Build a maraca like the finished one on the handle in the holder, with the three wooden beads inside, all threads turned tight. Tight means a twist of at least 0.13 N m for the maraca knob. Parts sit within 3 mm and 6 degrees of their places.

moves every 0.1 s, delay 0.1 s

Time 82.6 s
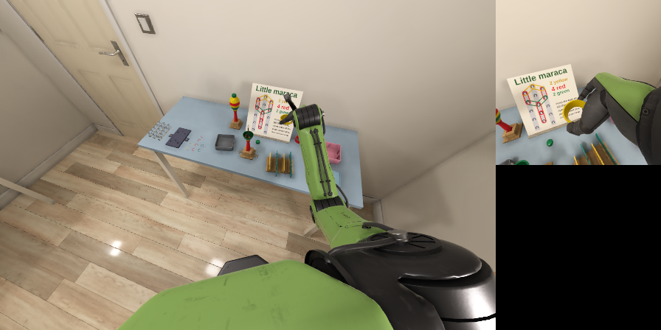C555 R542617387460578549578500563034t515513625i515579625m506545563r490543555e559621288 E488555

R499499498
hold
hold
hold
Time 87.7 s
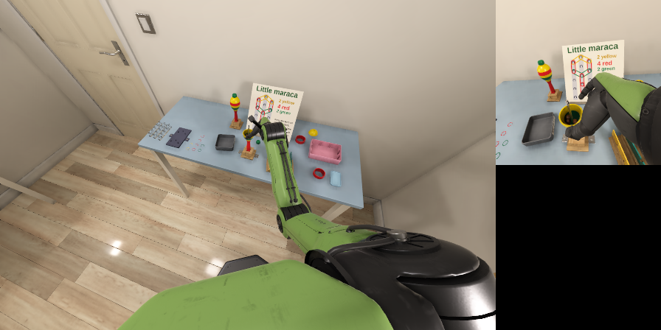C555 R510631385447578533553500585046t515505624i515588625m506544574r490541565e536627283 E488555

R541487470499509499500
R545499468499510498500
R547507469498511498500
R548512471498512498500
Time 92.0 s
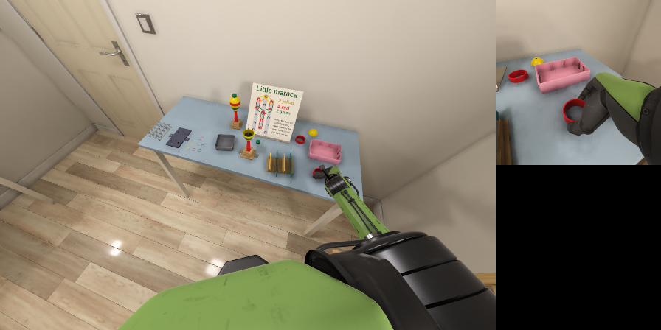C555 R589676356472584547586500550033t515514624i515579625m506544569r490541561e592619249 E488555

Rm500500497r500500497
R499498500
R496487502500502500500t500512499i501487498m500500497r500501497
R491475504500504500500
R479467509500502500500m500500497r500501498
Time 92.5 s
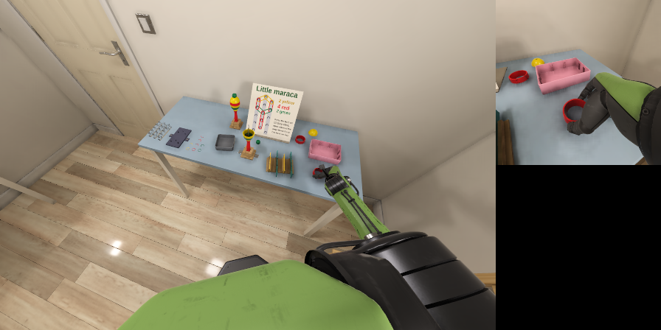C555 R588672356473584548587500549033t515514624i515579625m506544566r490541558e592619249 E488555

R467465513500499500500
R459465517500497500500i501488499m500501498r500501499
R457466518500495500500
R456468518500493500500
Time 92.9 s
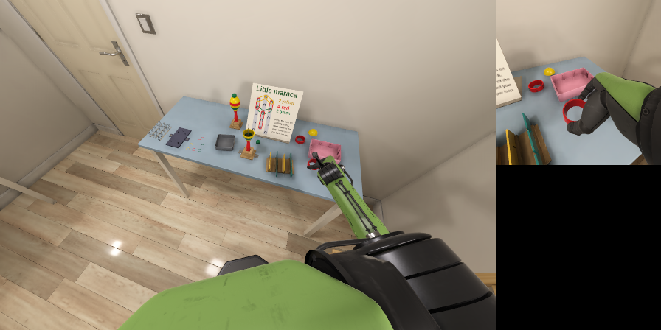C555 R572656363472584547586500551033t515514624i515579626m506545563r490543556e585623256 E488555

R456469518500492500500
R455470518500491500500
R455470518500490500500
R454470518500489500500
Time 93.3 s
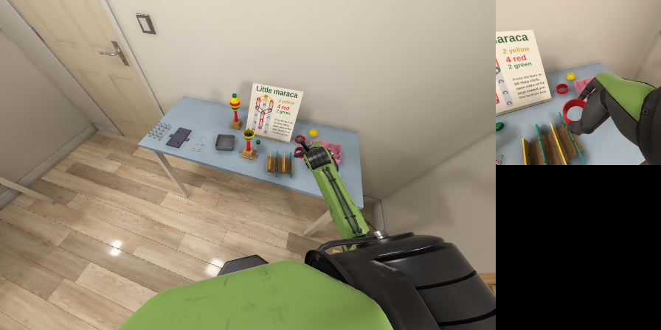C555 R554644370467584543579500561033t515514624i515579626m506545563r490543556e572627266 E488555

R454470518500489500500
R453472518500488501500
R453473518500488501500
R453474518500487500500
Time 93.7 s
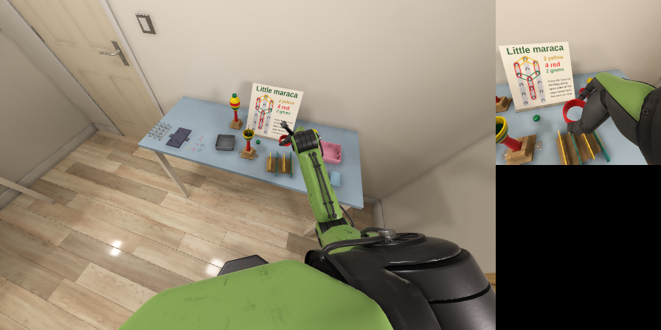C555 R537633376461584538570500572033t515514624i515579626m506545563r490543556e556628278 E488555

R453474517500487500500
R455478516500487500500
R458481515500488501500
R462486513500490501500
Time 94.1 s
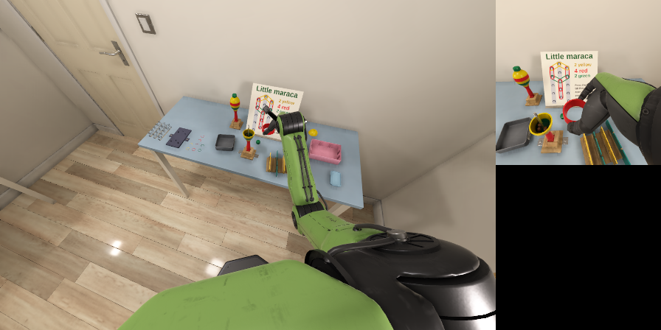C555 R519623383455584530555500583033t515514624i515579626m506545563r490543556e540624289 E488555

R467491511501491501500
R474496509501493500500
R481499507500495500500
R489501504500497500500
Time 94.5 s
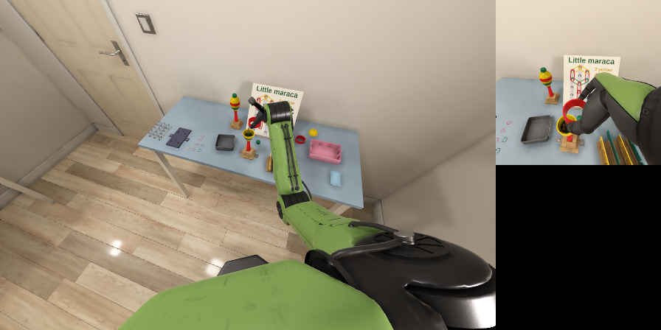C555 R506620388452584525545500589033t515514624i515579626m506545563r490543556e532620293 E488555

R495501502
hold
hold
hold
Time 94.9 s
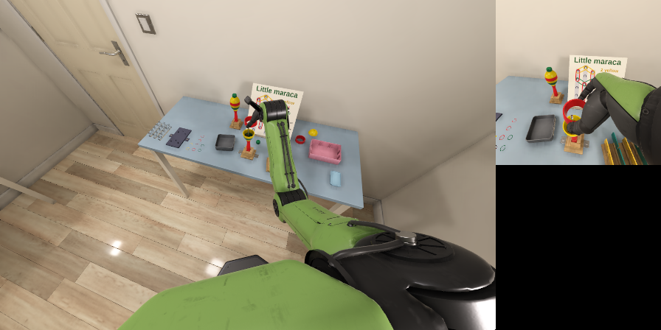C555 R504620388451584524544500590033t515514624i515579626m506545563r490543556e531620293 E488555

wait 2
R497502502500499500500
R494506503
R493512504500499500500
R495517503500499500500
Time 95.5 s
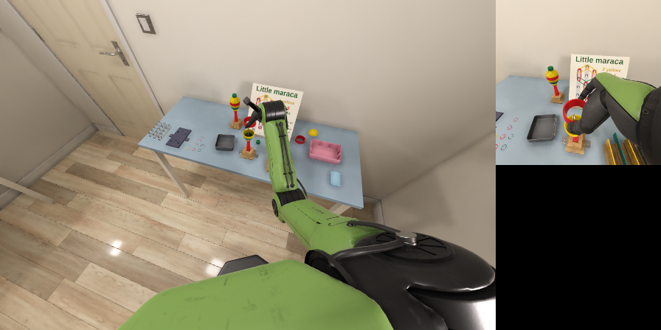C555 R502624390451584523542500591033t515514624i515579626m506545563r490543556e530620293 E488555

R497521502
R499522501
R500522500
R500520500
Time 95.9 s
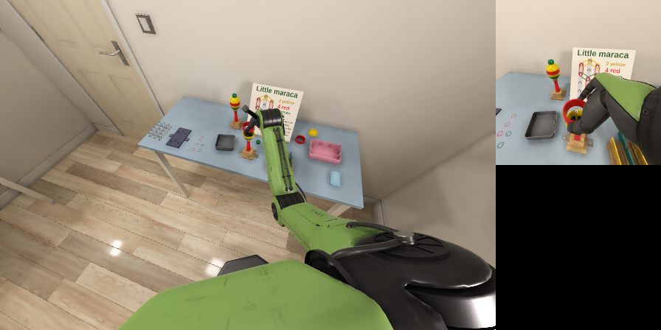C555 R501633390451584523542500591033t515514624i515579626m506545563r490543556e530622290 E488555

R500515500
R500511500
R500506499
R500502500
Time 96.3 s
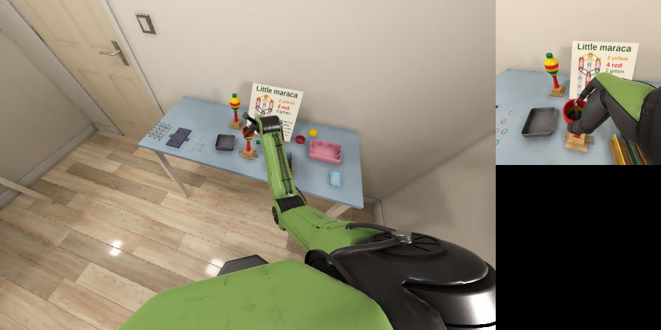C555 R501637390450584523542500591033t515514624i515579626m506545563r490543556e531623289 E488555

R500501500
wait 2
R500500500t500506499i501494499
R500499500t499500500i500499500
Rt500498500i500501500
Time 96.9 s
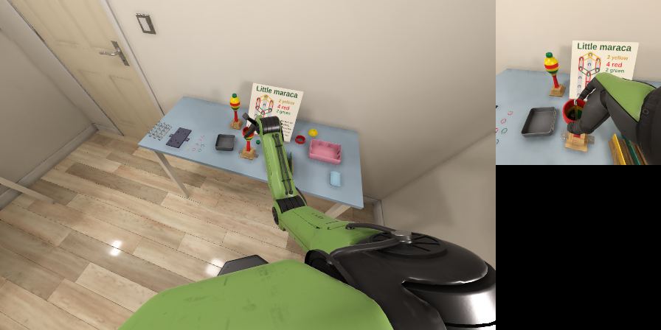C555 R501637390450584523542500591034t515513624i515579625m506545563r490543556e531623289 E488555

Rt500497500i500503500
R500499500t500497500i500504500
Rt500493500i500508500m500499503r500499502
R500499500t500495500m500499507r500499505
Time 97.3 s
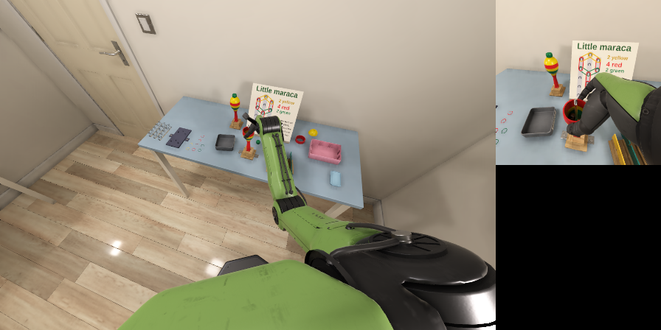C555 R501636390451584523542500591040t514510624i515583626m506545563r490543556e531623289 E488555

Rm500498507r500498506
R501498500t501499500m500500506r500498506
R506488497500502500500m500500505r500499505
R514478493500503500500
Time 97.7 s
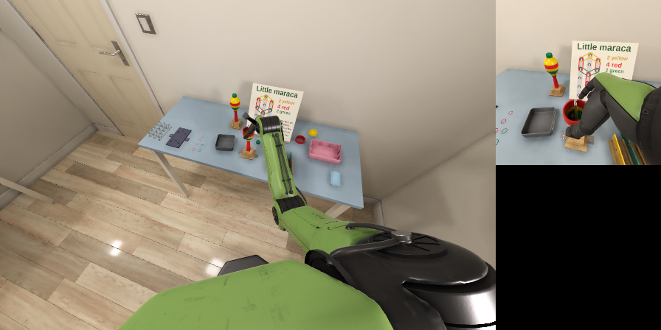C555 R502635390451584524543500590046t515505624i515588626m506543572r490540564e531623289 E488555

R523472485500506500500t500505500i501496500m500500501
R530474478499508500500t500501500i501499500m500500501r500500501
R536483471499509500500t500504500i500496500
R539495466500510500500t500499500i500501500
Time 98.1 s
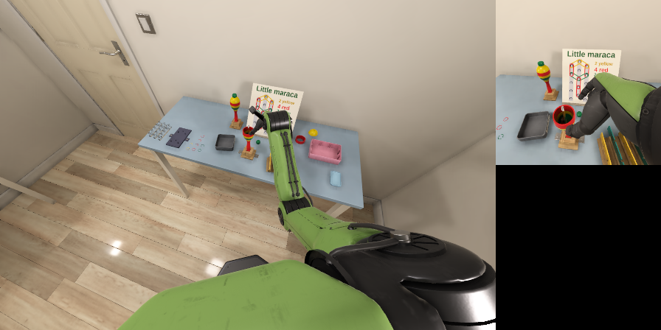C555 R512625383453584528550500586043t515507624i515586626m506543574r490540566e539625286 E488555

R540504463500511500500
R539508463500511500500i500502500
R536512465499510500500
R532515468499509500500
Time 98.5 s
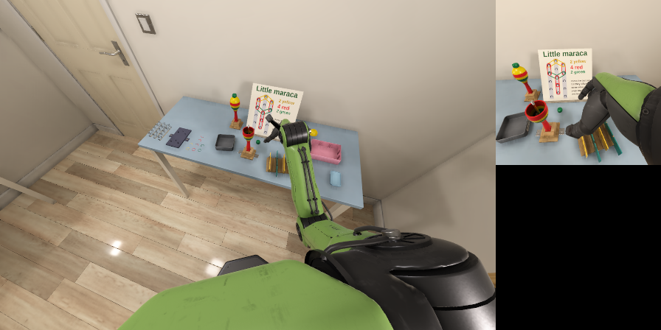C555 R528626369458584535563500578044t515507624i515587626m506543574r490540566e554630273 E488555

R526516472500507500500
R520516477500505500500
R512511486
hold
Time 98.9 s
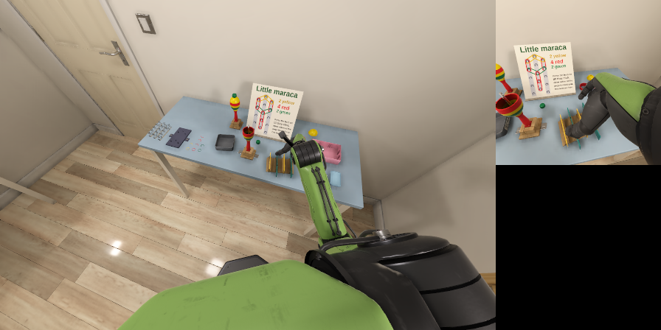C555 R539633357461584539570500571044t515507624i515587626m506543574r490540566e565631262 E488555

hold
hold
B500500499
R500499500500500500500 B504500493
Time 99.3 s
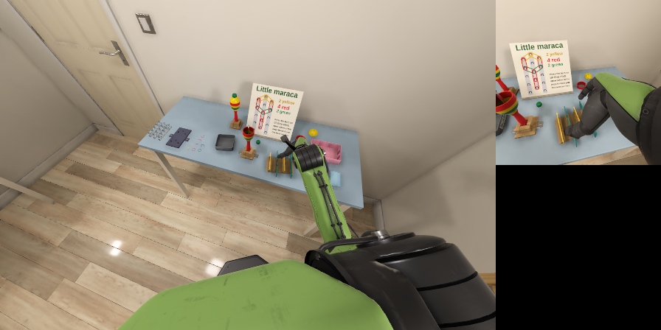C555 R539633357461584539570500571044t515507624i515587626m506543574r490540566e566631261 E488555

B511500480
R501500501 B519499467
B526499458
B532499451
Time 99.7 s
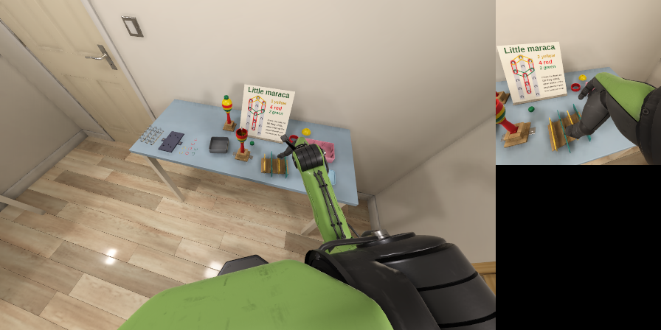C555 R539633358462584539571500571044t515507624i515587626m506543574r490540566e566631262 E488555

R500501500 B536499443
B539498434
B541498428
R502500500500501500500 B542498427
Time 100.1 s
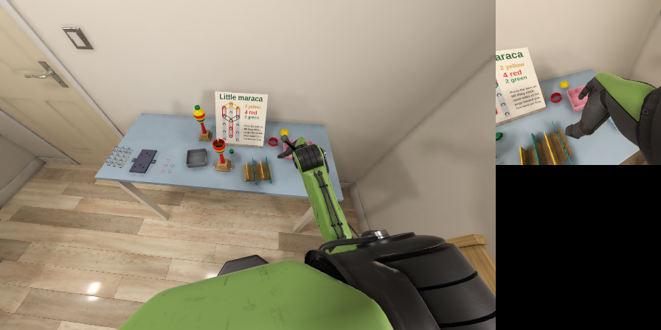C555 R539633357462584539571500571044t515507624i515587626m506543574r490540566e566631262 E488555

B540498430
B537499434
R500500500500500500500 B532499442
R499499499 B527499451
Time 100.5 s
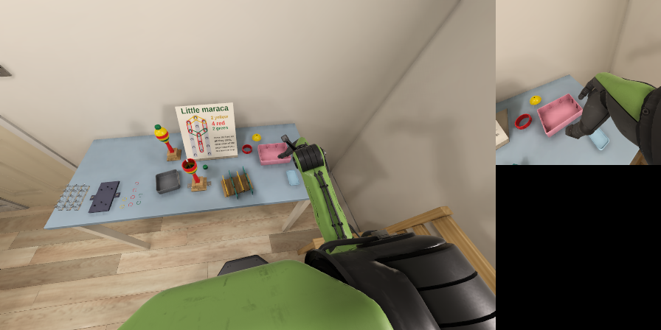C555 R540633357462584539571500570044t515507624i515587626m506543574r490540566e566631261 E488555

B520500462
B513500477
B506500490
R499499499 B505500505
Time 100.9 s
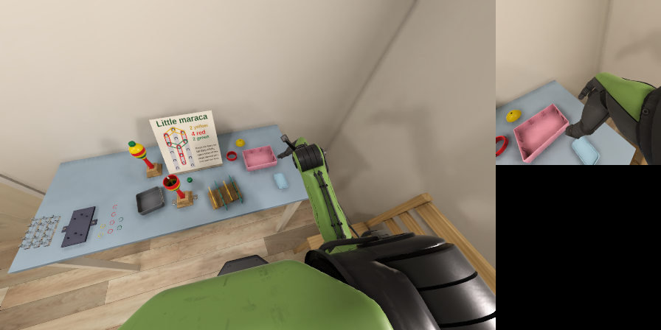C555 R539633357461584538571500571044t515507624i515587626m506543574r490540566e566631261 E488555

B512501521
R499500501 B522501539
R498502504 B531502555
R497502505 B537503568
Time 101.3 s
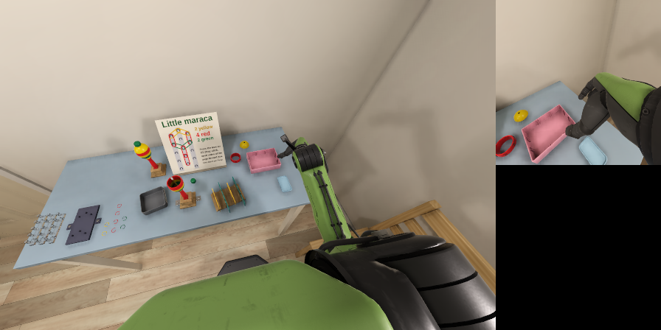C555 R539633357461584539571500571044t515507624i515587626m506543574r490540566e565631262 E488555

R497500502500499500500 B540503575
B540503574
B538503570
B534503563
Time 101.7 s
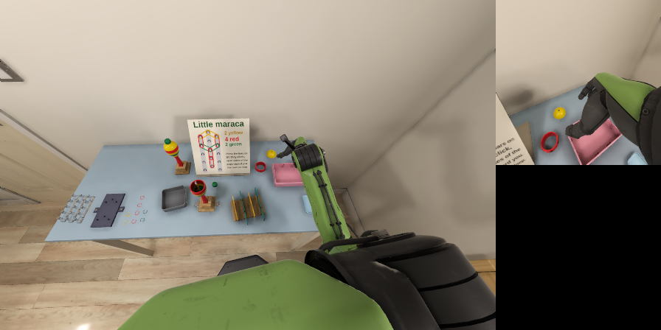C555 R539633357461584538570500571044t515507624i515587626m506543574r490540566e563631265 E488555

B528502550
R501499499500500500500 B519502534
B509501515
R502499496
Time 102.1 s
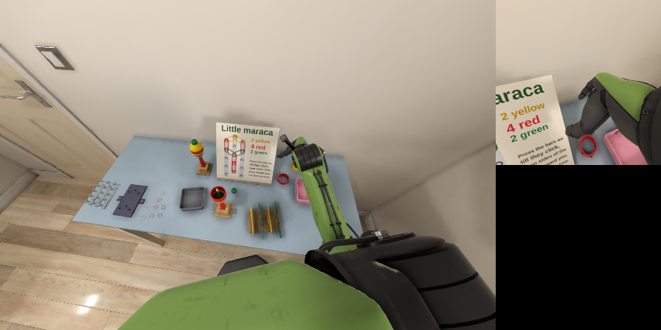C555 R539633357461584538570500571044t515507624i515587626m506543574r490540566e565631261 E488555

R502499496
R501499499500500500500
hold
hold
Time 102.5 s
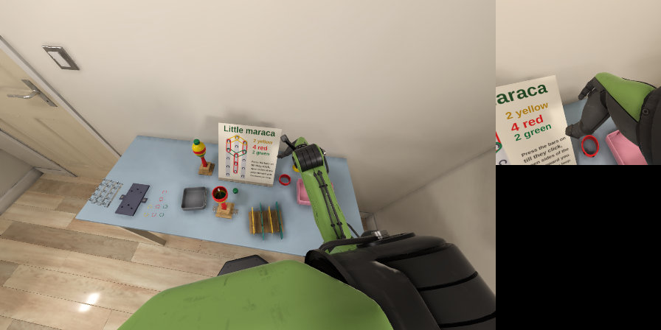C555 R539633357462584538571500571044t515507624i515587626m506543574r490540566e565631262 E488555

hold
hold
R511505498500503500500 B500500500
R522512497500506500500
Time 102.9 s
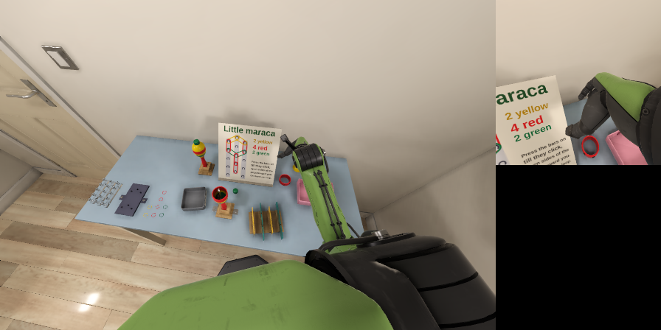C555 R539633358462584539571500571044t515507624i515587626m506543574r490540566e567631261 E488555

R531520496500508500500
R535526496500509500500
R537531497500508500500
R535532498500506500500
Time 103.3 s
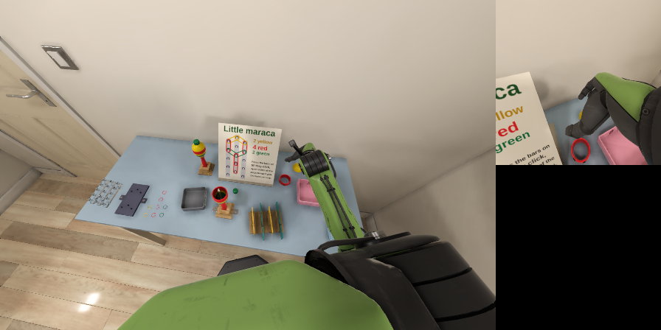C555 R554644356467584543579500561044t515507624i515587626m506543574r490540566e579627255 E488555

R531531498500504500500
R527529499500503500500
R521527501500501500500
R515525502
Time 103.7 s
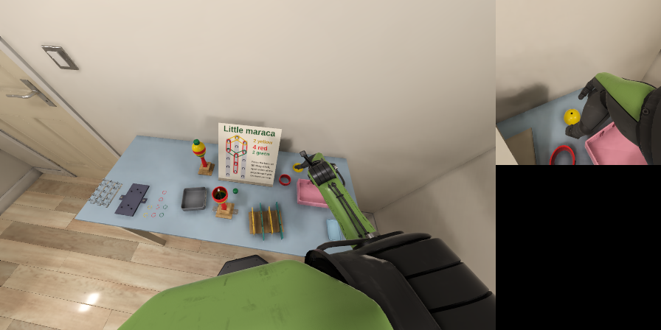C555 R564655356468584544582500558044t515507624i515587626m506543574r490540566e585624250 E488555

R508520504500499500500
R503515504500498500500
R500509504
hold
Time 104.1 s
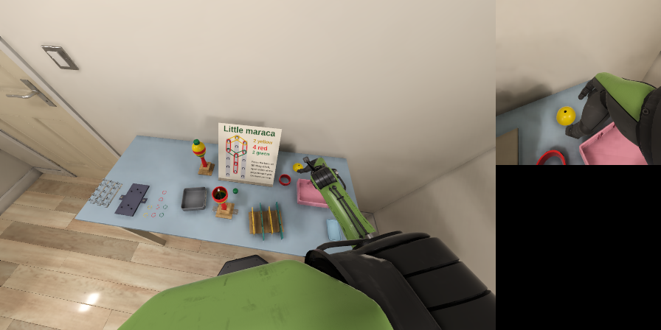C555 R567664357467584544580500559044t515507624i515587626m506543574r490540566e584624249 E488555

hold
R500500500
hold
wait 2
R502509509500499500500
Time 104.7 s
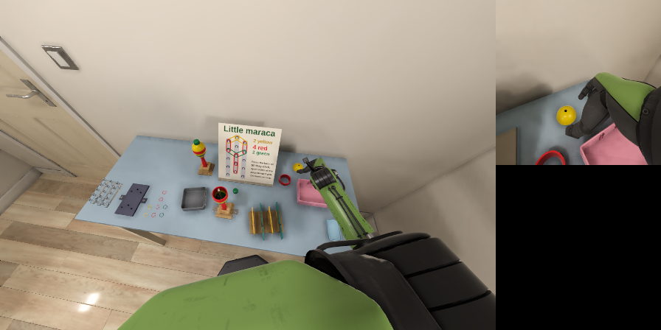C555 R567664357467584544580500559044t515507624i515587626m506543574r490540566e584625250 E488555

R503518517
R499524519500498500500
R495523516500496500500
R494518511
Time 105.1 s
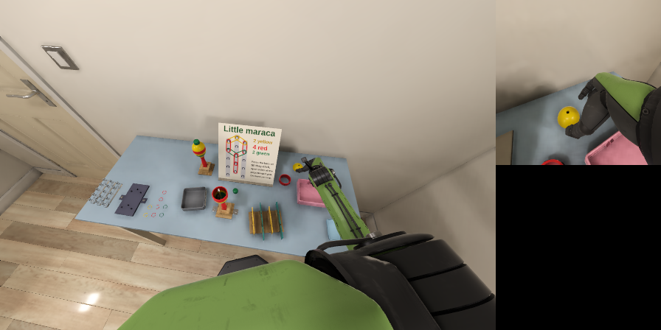C555 R567671363466584543579500561044t515507624i515587626m506543574r490540566e578627255 E488555

R495513507500497500500t500504500i500497500
R498507504i500496500
R499503502t500504500i500496500
R500500501t500504500i500496500
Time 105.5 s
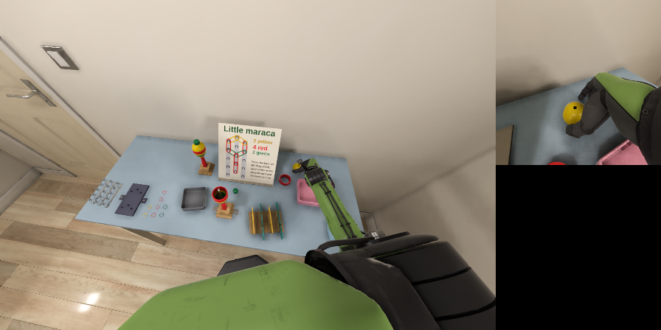C555 R566676366465584542577500564038t515510624i515584626m506543574r490540566e575628257 E488555

R500500500i500495500
Rt500503500i500495500
Rt500503500i500495500
Rt500504500i500495500
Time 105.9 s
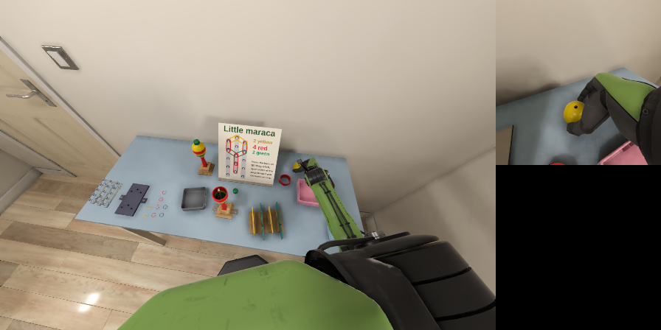C555 R566676366465584542577500564032t515514625i515578626m506543574r490540566e575629257 E488555

Rt500499500i500499500
Rt500504499i500495499m500500499r500500499
Rt501509499i501491499m500500497r500500497
Rt501512498i501489498
Rm500500497r500500497
Rt501513499i501488498m500500497r500500497
Rt500513499m500500497r500500497
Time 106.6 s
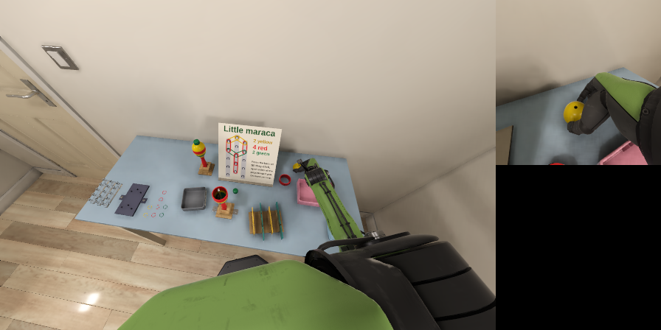C555 R566676366465584542577500564030t515515624i515576625m506543571r490540563e575628257 E488555

R500498500m500500497r500500497
R500488499500501500500m500500497r500501497
R500476495500503500500
R500468484500503500500m500500497r500501498
